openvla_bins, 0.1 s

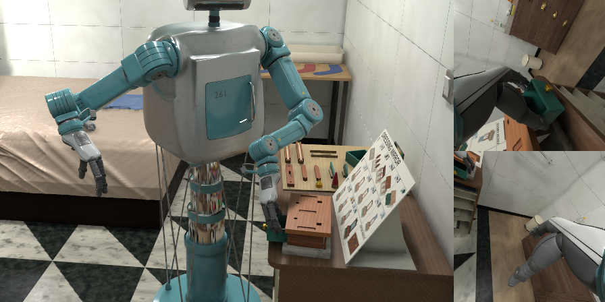R -356 82 1365, -1 92 38, 65 30 -70, 96, tips 15 -12 123, 21 106 124, 4 106 125. L 150 208 1533, 38 89 27, 19 -36 91, 86, tips 15 5 124, 21 -96 125, 4 -96 125. Base. Camera 832, 1 -93 -38

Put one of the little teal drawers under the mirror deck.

128 128 128 128 128 128 255 128 128 128 128 128 128 128 128 128 119 127 131 128 128 129 246 128 131 128 128 125 128 128 125 128 128 128 128
